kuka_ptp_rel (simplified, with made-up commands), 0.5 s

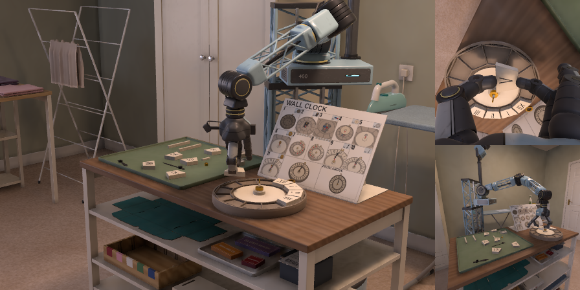R joints 0 74 -56 75 61 65 132, 755 -390 96, -5 1 -100, -97 25 5, 35, tips 0 -32 159, 30 107 171, 0 26 160, -30 114 166. Torso joints 628. Base. Camera 2711 -592 708, -96 7 -26, 7 100 0

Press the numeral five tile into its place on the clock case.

PTP_REL {A1 3.53, A2 7.96, A3 -3.80, A4 -25.12, A5 1.31, A6 10.02, A7 18.45}
GRIP(20.7)
SET_torso({t1 1.7})
